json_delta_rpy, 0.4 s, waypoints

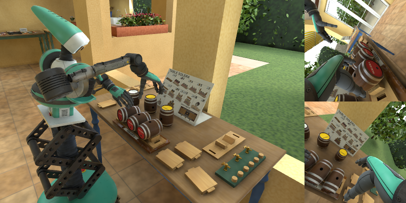R 322 -403 306, 0 0 -100, 100 0 0, 96, tips 15 -12 123, 21 106 124, 4 106 125, -13 107 122, -28 104 102. L 320 -159 138, 39 -29 -87, 1 95 -31, 95, tips 15 8 124, 21 -101 126, 4 -102 126, -12 -103 121, -28 -101 104. Base. Camera -247 -1112 712, 57 69 -44, 78 -63 2

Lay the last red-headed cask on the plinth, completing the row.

{"right": {"position": {"x": 0.1, "y": -0.1, "z": 0.2}}, "left": {"position": {"x": 1.1, "y": 0.4, "z": 0.0}, "rotation": {"roll": -0.5, "pitch": 1.4, "yaw": -0.8}, "grip": 1.00, "thumb": {"thumb_x": -0.1, "thumb_y": 7.4, "thumb_z": -3.1}, "index": {"index_x": 0.0, "index_y": -8.0, "index_z": -3.6}, "middle": {"middle_x": 0.0, "middle_y": -7.0, "middle_z": -2.0}, "ring": {"ring_x": 0.0, "ring_y": -7.0, "ring_z": -1.0}, "little": {"little_x": -0.3, "little_y": -6.4, "little_z": -3.7}}, "base": {"forward": 0.0, "left": 0.2, "turn_left": 0.0}}
